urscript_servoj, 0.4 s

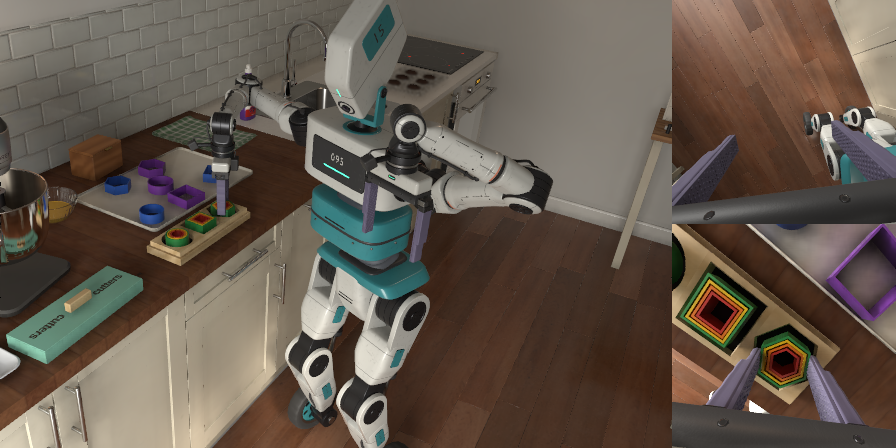R joints 69 96 -66 141 93 -90 85, 264 -353 52, 0 0 -100, -64 -77 0, 62. L joints 165 65 -127 105 -54 114 -141, 320 361 311, 0 0 -100, 0 -100 0, 128. Torso joints 383. Base. Camera 1234 1130 1017, -61 -62 -50, -74 66 8
servoj([1.1987, 1.6824, -1.1567, 2.4597, 1.6301, -1.5656, 1.4854]) # right
rq_move(132) # right
servoj([2.8751, 1.1329, -2.2142, 1.8399, -0.9395, 1.9959, -2.4687]) # left
rq_move(0) # left
set_torso([0.383])
set_base([0.000, 0.000, 0.0000])

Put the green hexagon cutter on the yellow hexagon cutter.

rq_move(94) # right
